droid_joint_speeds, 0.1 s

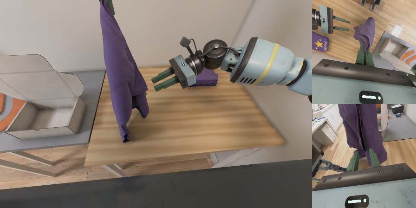R joints 106 43 -90 97 -32 48 -73, 487 -37 256, -15 91 -38, 99 16 0, 30. L joints 148 10 -97 59 -54 110 -116, 506 70 469, -10 -2 -99, -19 98 0, 3. Torso joints 445. Base. Head -5 52. Camera 166 -7 551, 61 -5 -79, -9 -100 0

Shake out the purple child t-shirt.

[-0.01, -0.03, -0.01, 0.01, -0.02, -0.04, 0.02, 0.72, 0.00, 0.00, 0.00, 0.00, 0.00, 0.00, 0.00, 1.00, 0.000, 0.000, 0.000, 0.00, 0.00, 0.00]
